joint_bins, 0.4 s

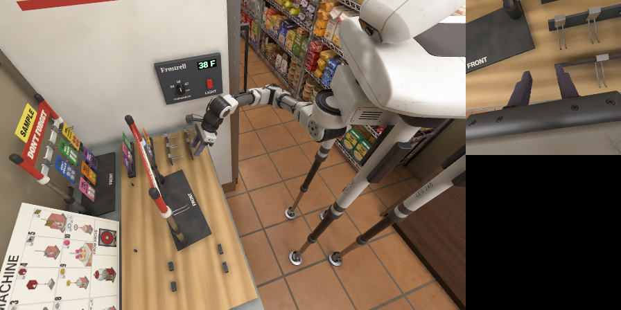R joints 68 73 -77 126 67 -82 29, 735 1 986, 50 23 -84, 42 -91 0, 40. Torso joints 667. Base. Camera 529 583 1683, 5 -62 -78, -100 -6 -1

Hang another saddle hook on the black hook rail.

163 120 124 111 137 141 84 93 128 128 128 128
